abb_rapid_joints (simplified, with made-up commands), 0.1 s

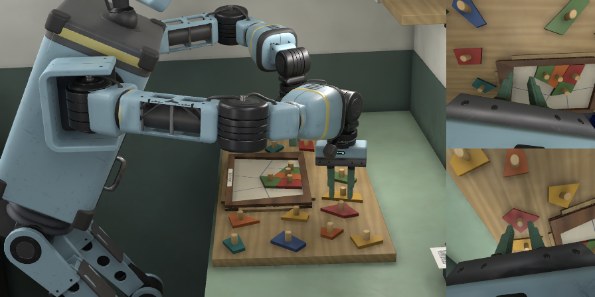R joints 115 30 -97 78 -90 82 -28, 589 -183 71, -1 0 -100, -97 22 1, 30. L joints 120 27 -100 95 92 -81 49, 518 104 97, 0 -1 -100, -32 -95 1, 31. Torso joints 405. Base. Camera 324 -1715 799, 0 93 -37, 100 -2 -6
T_ROB_R: MoveAbsJ [114.9,29.7,-97.2,78.2,-89.7,82.1,-28.4], v10, fine, tool0;
T_ROB_R: g_MoveTo 29.7;
T_ROB_L: MoveAbsJ [120.2,26.9,-100.1,94.9,92.5,-80.6,48.8], v10, fine, tool0;
T_ROB_L: g_MoveTo 30.5;
Set_torso [405.4];
Set_base [0.0,0.0,0.0];

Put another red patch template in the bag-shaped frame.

T_ROB_R: MoveAbsJ [115.0,29.7,-97.2,78.2,-89.7,82.1,-28.5], v10, fine, tool0;
T_ROB_L: MoveAbsJ [120.6,34.0,-100.7,94.5,92.7,-80.7,41.2], v400, fine, tool0;
Set_base [-0.2,-0.2,0.0];
